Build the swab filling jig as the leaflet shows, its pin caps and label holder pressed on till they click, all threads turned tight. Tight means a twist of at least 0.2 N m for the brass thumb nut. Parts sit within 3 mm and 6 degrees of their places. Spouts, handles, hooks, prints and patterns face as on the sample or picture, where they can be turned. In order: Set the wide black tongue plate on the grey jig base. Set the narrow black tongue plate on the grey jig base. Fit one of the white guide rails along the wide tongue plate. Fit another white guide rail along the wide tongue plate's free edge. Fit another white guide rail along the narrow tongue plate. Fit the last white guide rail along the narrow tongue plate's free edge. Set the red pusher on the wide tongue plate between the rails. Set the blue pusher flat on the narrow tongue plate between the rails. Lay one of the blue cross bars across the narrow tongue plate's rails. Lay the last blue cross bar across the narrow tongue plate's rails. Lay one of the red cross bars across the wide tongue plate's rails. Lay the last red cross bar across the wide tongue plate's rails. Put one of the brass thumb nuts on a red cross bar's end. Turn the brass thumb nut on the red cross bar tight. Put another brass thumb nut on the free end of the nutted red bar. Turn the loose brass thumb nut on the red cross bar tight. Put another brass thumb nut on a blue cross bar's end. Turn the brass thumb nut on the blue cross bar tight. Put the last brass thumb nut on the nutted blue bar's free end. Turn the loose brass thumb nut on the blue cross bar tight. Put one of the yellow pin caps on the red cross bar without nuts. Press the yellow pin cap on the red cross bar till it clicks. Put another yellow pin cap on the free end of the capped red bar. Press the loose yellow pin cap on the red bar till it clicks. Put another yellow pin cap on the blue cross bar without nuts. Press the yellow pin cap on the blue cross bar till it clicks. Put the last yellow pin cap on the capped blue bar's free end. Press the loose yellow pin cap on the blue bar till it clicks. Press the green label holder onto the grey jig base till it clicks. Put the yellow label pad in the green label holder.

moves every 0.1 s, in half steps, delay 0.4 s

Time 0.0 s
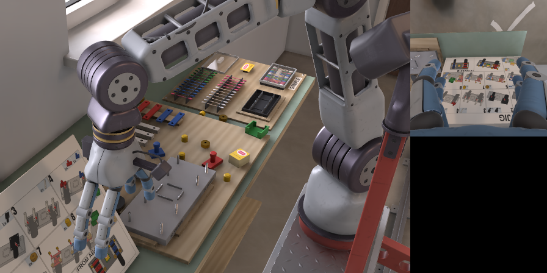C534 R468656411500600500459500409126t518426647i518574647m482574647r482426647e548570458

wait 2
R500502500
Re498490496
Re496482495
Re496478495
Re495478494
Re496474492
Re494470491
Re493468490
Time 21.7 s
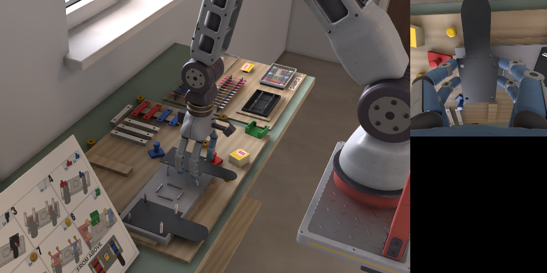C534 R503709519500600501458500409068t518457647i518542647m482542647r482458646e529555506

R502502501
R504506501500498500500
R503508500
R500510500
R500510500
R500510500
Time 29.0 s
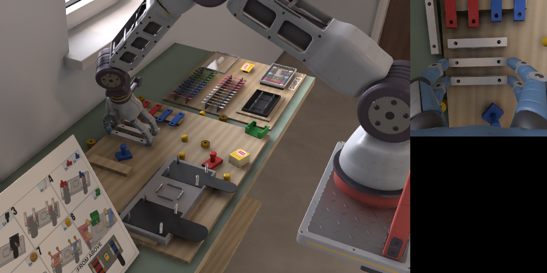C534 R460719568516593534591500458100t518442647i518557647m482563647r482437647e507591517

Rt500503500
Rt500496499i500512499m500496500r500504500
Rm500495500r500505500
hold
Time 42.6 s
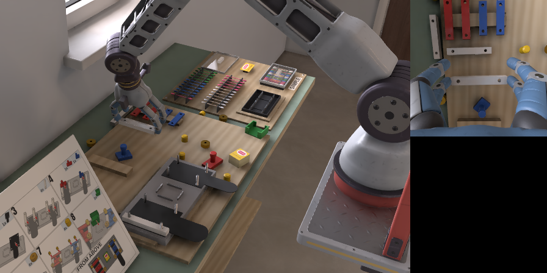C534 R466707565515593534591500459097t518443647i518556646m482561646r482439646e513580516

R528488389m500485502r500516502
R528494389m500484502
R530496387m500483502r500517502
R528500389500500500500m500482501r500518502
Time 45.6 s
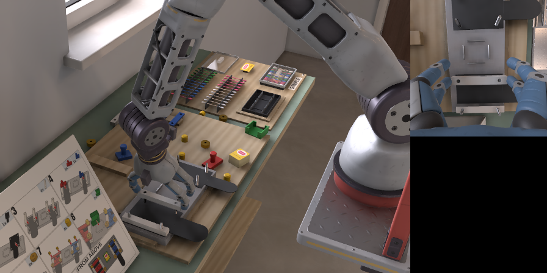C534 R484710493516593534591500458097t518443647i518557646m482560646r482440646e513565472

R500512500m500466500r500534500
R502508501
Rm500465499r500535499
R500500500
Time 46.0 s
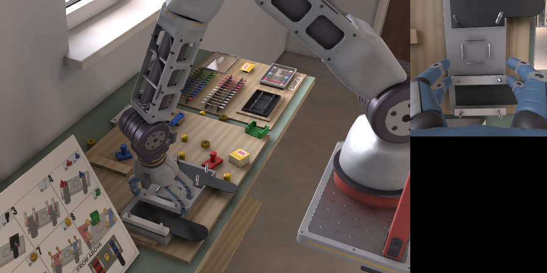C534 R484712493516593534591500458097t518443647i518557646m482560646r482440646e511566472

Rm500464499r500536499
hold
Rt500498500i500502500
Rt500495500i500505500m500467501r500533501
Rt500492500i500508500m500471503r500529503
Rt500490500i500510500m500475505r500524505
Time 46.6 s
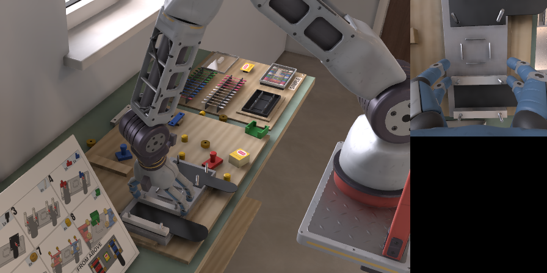C534 R484714493516593534591500458097t518443647i518557646m482560646r482440646e510568472

Rt500490500i500510500m500480506r500520506
Ri500507500m500482506r500518506
Rm500484505r500515505
Rm500486504r500513504
Rm500488503r500511503
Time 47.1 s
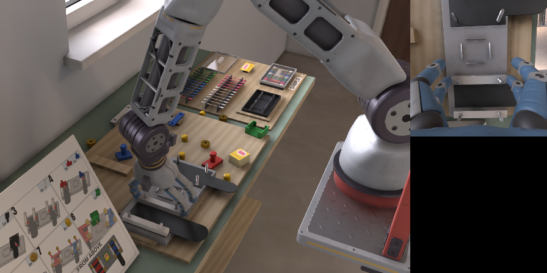C534 R484714493516593534591500458117t518433647i518566647m482560648r482440648e510567472

Rm500490502r500509502
Rm500492501r500507501
Rm500494500r500504500
Rm500497500r500502499
Rm500499500r500501499
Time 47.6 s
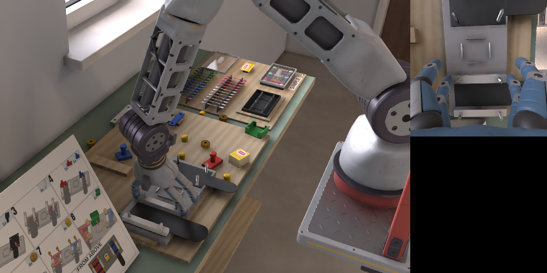C534 R484713493515593534591500458126t518428647i518572647m482561651r482439651e511567472

Rm500500499r500499498
Rm500502498r500497498
Rm500504498r500496498
Rm500506498r500494498
Rm500507498r500493498
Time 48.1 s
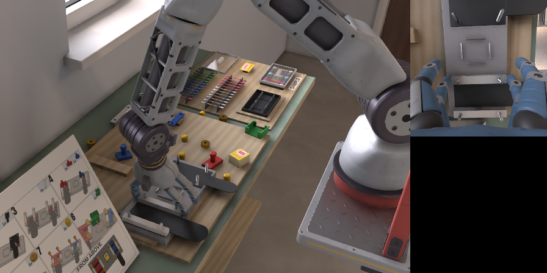C534 R484714493516593534591500458126t518428647i518572647m482562650r482438650e511567472

Rm500506499
R499490504m500504499
R499476512t500501500m500501500r500501500
R494470531t500504500i500496500m500497500r500502500
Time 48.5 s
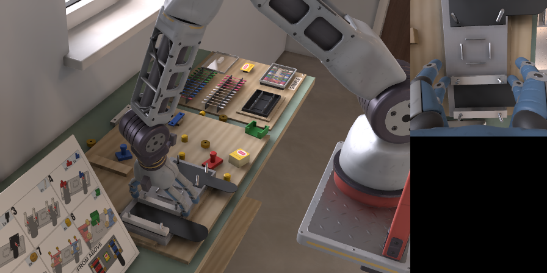C534 R484714493516593534591500458126t518428647i518572647m482565648r482434648e510567472

R490472557503500500500t500505501i500494502m500495502r500506502
R483478582504500498500t500501500i500499500m500499500r500501500
R480482597504500498500t500500501i500499500m500499500r500502500
R479488604504500498500t500503501i500494501m500494501r500507501
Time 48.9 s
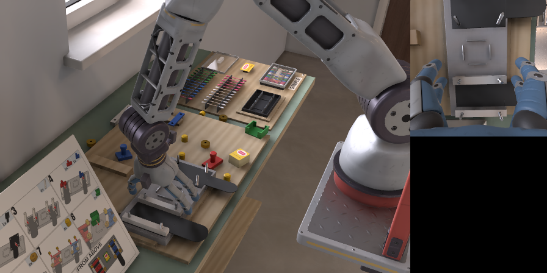C534 R484711494516593534591500458126t518429647i518572647m482571647r482430646e512566473

R480490607506500499500t500500499i500500499m500501499r500499499
R478494606507498498500t500501499i500498500m500499500r500501500
R478496606t500498499i500503499m500503499r500495499
R478498606507500498500
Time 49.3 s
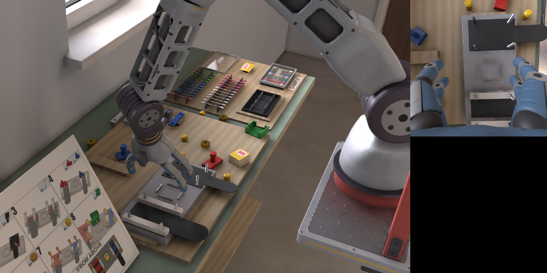C534 R481707510517592536591500458120t518432647i518568647m482568648r482433647e514564482

R479498607507500498500
R478500606507500498500r500499500
R480502607507500498500
R478504606508500499500
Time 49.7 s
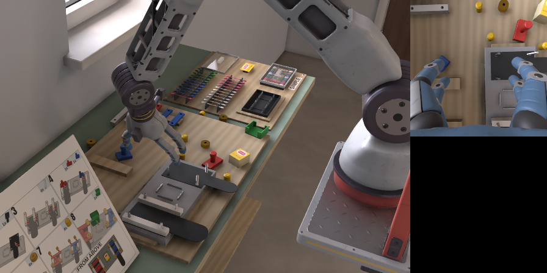C534 R477705532518591539591500459116t518433647i518566647m482566647r482435647e514567494

R478506606508500499500
R479510602507500498500
R480514597507498498500
R483516580507498498500
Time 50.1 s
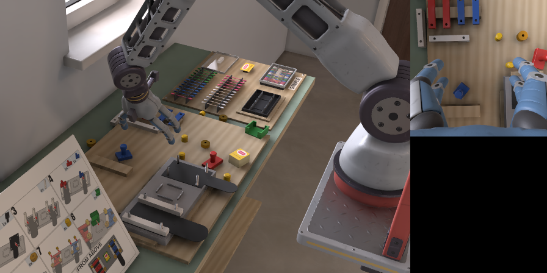C534 R473705554520589542591499458119t518432647i518567647m482568647r482432647e513573506

R488518559506500499500
R492516534
hold
R499502502
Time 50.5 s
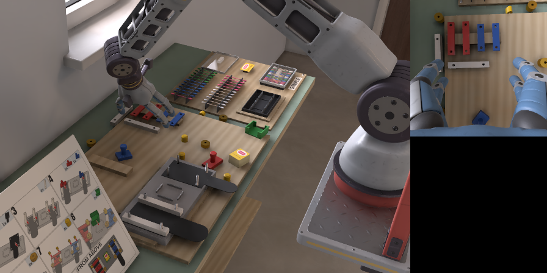C534 R469707575522586546591500458119t518432647i518567647m482568647r482432647e512582516

hold
hold
R500506500
R500518500
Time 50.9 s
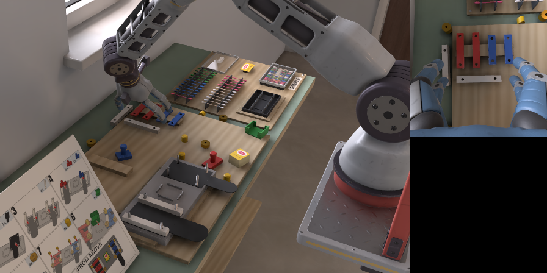C534 R467710584522585548591500458119t518432647i518567647m482568647r482432647e511588521

R500528500
R500530500t500501500
R500530500t500504500i500497500m500497500r500504500
R500528500t500504501i500496501m500496501r500505501
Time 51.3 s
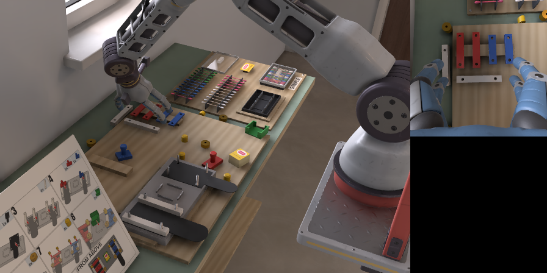C534 R467710584522585548591500458119t518432647i518567647m482568647r482432647e511588521

R501522498t500507501i500490502m500491502r500510502
Rt500501500i500499500m500499500r500501500
R500502500t500501500i500498500m500498500r500503500
Rt500503501i500494501m500493501r500508501
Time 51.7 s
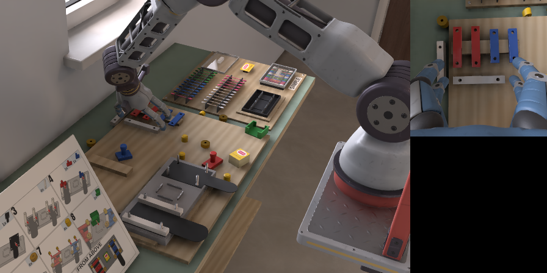C534 R467717584522585548591500458115t518434647i518566647m482566647r482434647e509592522

Rt500506501i500490501m500490501r500510501
Rt500506501i500490501m500489501r500511501
hold
Rt500502500
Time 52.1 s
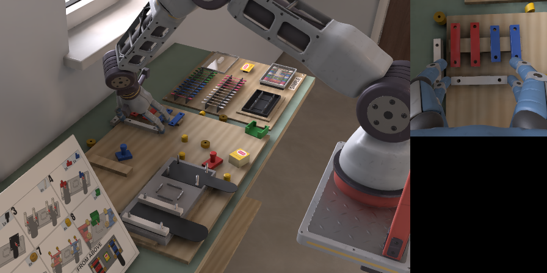C534 R467719584522585548591500458108t518437647i518561648m482563648r482438647e508594522

hold
Rr500510502
hold
hold
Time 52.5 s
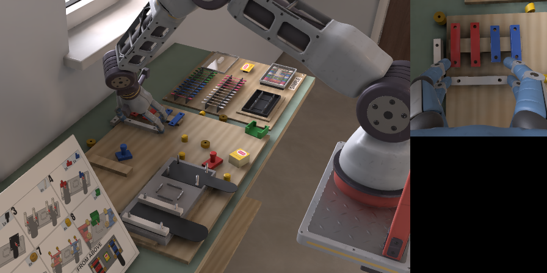C534 R467719584522585548591500458091t518444648i518551649m482561647r482440647e508594522

Rm500490502
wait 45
R504478495
R506454485
R516436462
R528440436
R538448416500500497500
R542462407
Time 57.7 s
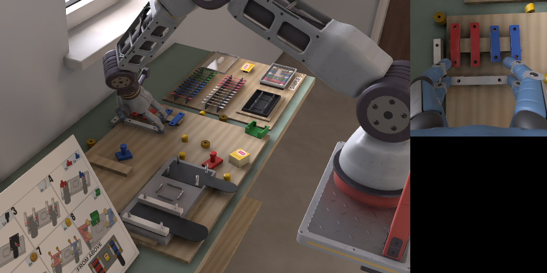C534 R467718584522585548591500458090t518445648i518551649m482561648r482440648e509593522

R544474401
R547480398498500499500
R548486396
R548490396
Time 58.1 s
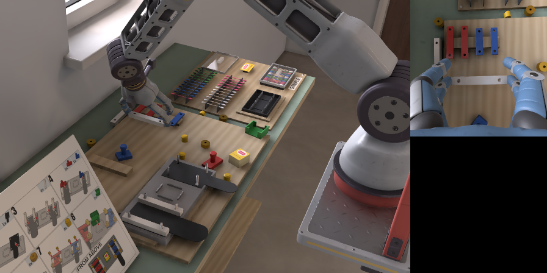C534 R472705572522585548591500458090t518445648i518551649m482561648r482440648e513579514

R547496398
R546500399
R545506404
R542512411500500500500
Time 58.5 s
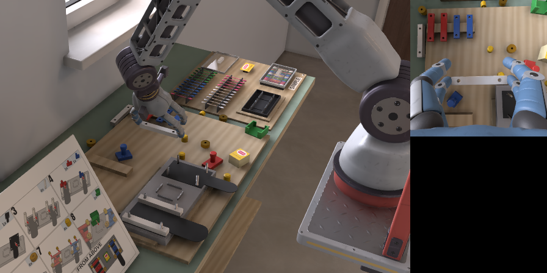C534 R482701551522585548591500459090t518445648i518551649m482561648r482440648e516567502

R532518431
R522522451
R511516476
hold
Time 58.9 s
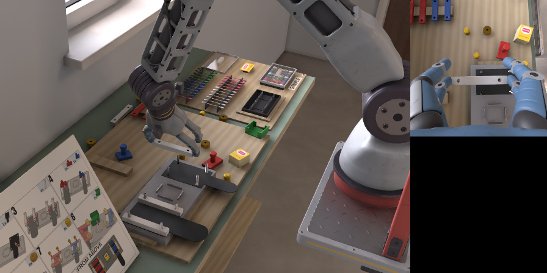C534 R491701530522585548591500459090t518445648i518551649m482561648r482440648e517562490

hold
hold
hold
hold
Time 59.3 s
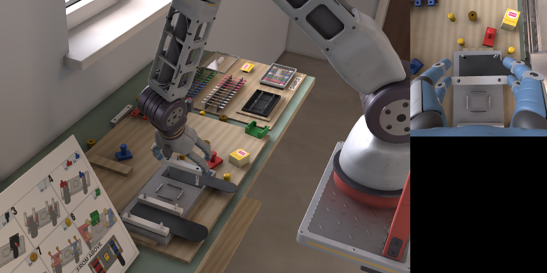C534 R496704519522585549591500459090t518445648i518551649m482561648r482440648e515562484

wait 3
R502502501
R502504501
R503508500
R503510500
R500510500
R500510500
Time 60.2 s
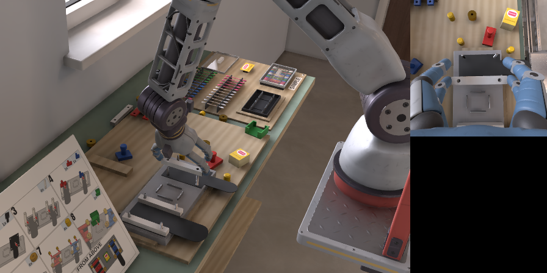C534 R496704519522585548591500459090t518445648i518551649m482561648r482440648e516562484

R500510500
R500512500
R500512500
R500510500
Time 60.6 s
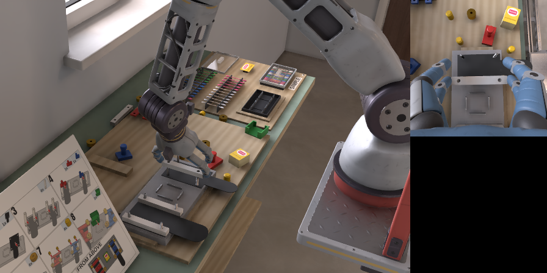C534 R496706519522585548591500459090t518445648i518551649m482561648r482440648e514563484

R500510500
R500512500
R500512500
R500510500
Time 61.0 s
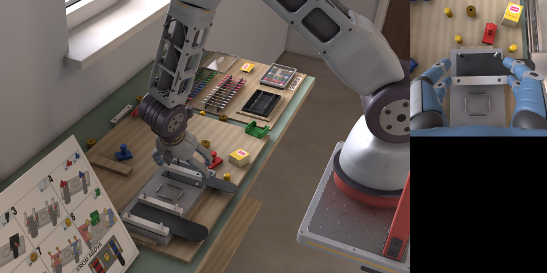C534 R496709519522585548591500459090t518445648i518551649m482561648r482440648e513565484

R500510500
R500510500
R500510500
hold
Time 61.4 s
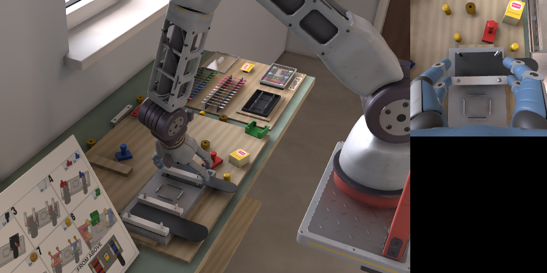C534 R496711519522585548591500459090t518445648i518551649m482561648r482440648e511567484

hold
hold
hold
hold
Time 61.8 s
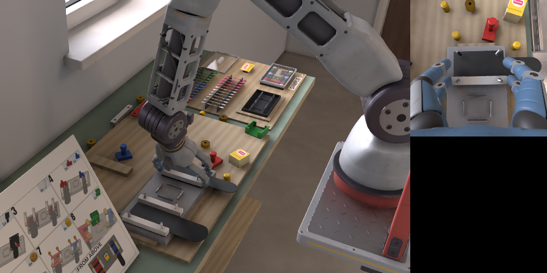C534 R496713519522585548591500459090t518445648i518551649m482561648r482440648e510569485

hold
Rt500499500i500501500m500491501r500509501
Rt500494500i500507500m500497501r500503501
Rt500487499i500516499m500506500r500493500
Rt500486498i500519498m500510499r500489499
Rm500510499r500490499
Rm500505499r500495499
hold
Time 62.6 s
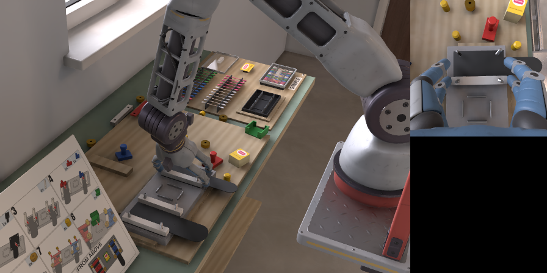C534 R496713519522585548591500459097t518441648i518554649m482562648r482439648e510569485

hold
hold
hold
hold
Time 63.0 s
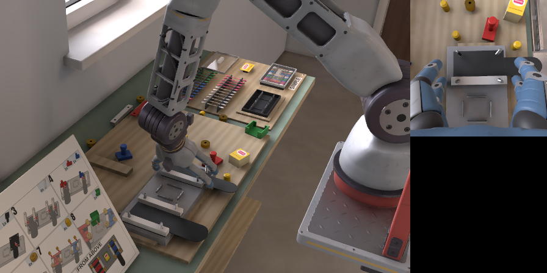C534 R496713519522585548591500459125t518429646i518571647m482572647r482428647e510569485

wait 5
R500478500
R498456503500502503500t500503501i500500499m500499500r500501500
R491450516500508507500t500502500i500500499
R479462534498516513500t500505501i500494502m500493502r500507502
R462470561495528524500t500501500i500499500m500499500r500501500
R446476585493538532500i500499500
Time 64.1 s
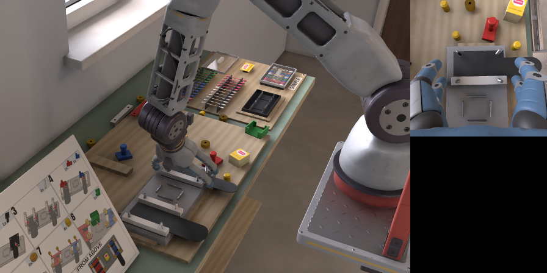C534 R496712519522585548591500459126t518429646i518571647m482572647r482429647e511568485

R439484602491546538500t500503501i500494501m500495501r500505501
R435488606490550540500t500500499i500500499m500501499r500499499
R434492611489552542500t500501500i500498500m500498500r500501500
R434496611489552542500t500498499i500503499m500502499r500498499
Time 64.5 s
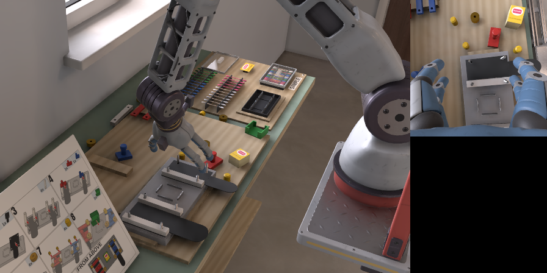C534 R492703526519588545586508449119t518433647i518568648m482568648r482433648e518561489

R434500611489554542500
R433504610487554540500
R434508611486552539500
R436512609483552540500
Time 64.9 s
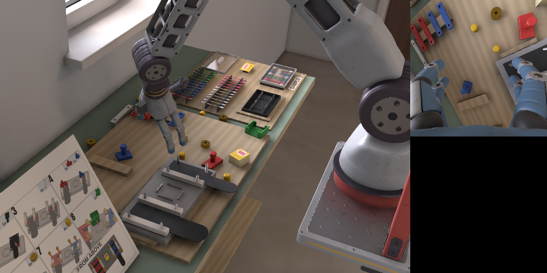C534 R479701547507594533558523422117t518433647i518566647m482567647r482433647e522562505

R436516609481552538500
R437522608480552537500
R441530598479548534500
R448536586482542531500
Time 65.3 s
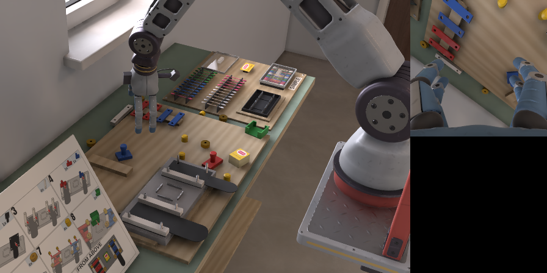C534 R465701570491597525517526405119t518432646i518568647m482568647r482432647e523569520

R462542561486530522500
R478542536490518513500
R490528513
R498510503500502503500
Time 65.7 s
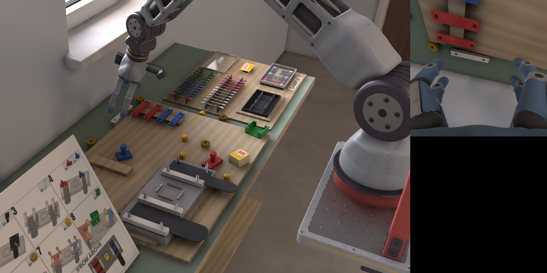C534 R452706591474595517476511403120t518432646i518568647m482568647r482432647e523584534

hold
hold
hold
hold
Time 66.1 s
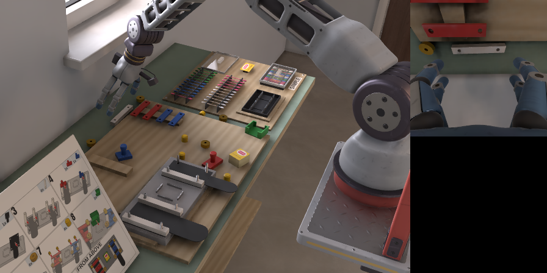C534 R446713601466593514461500408120t518432646i518568647m482568647r482432647e521595541

R498512499
R500524500
R501532498
R500530500t500503500i500499500m500499500r500501500
R500530500t500502500
